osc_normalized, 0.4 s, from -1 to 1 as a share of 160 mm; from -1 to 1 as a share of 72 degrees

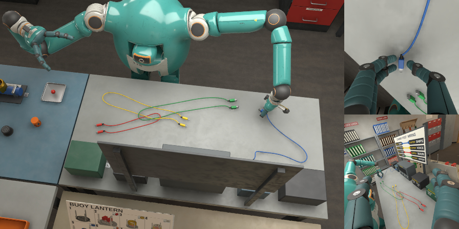R 336 -296 442, 46 88 -14, 85 -48 -22, 126, tips 0 -75 146, 12 74 147, -12 74 147. L 278 602 28, -11 -4 -99, 84 -54 -6, 21, tips 0 20 146, 12 -19 147, -12 -18 147. Base. Camera 1055 241 1469, -44 -6 -90, -12 99 -1

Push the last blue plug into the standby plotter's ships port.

[0.000, 0.000, 0.000, 0.000, 0.000, 0.000, -1.00, 0.000, 0.000, 0.000, 0.000, 0.000, 0.000, 0.000, 0.000, 0.000, -0.002, -0.005, -0.048, 0.000, 0.000, 0.000, 0.67, 0.000, 0.000, 0.000, 0.000, 0.000, 0.000, 0.000, 0.000, 0.000, 0.000, 0.000, 0.000]
